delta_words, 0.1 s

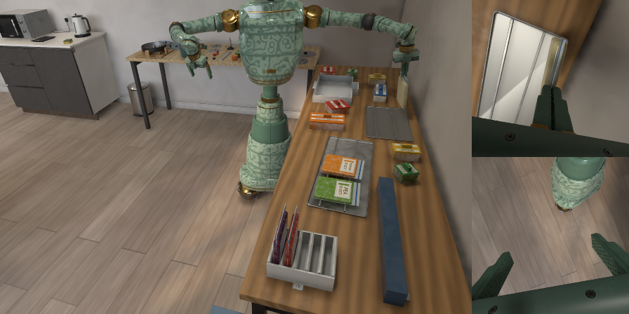R -228 608 1768, 16 94 30, 88 0 -47, 110. L 838 609 1618, 13 99 -3, 98 -13 -18, 2. Base. Camera 1702, -3 55 83, 100 6 0

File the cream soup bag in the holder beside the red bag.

R left 1 L right 9 up 38 near 2 tipaway 1 tipleft 5 close 2 B500500500
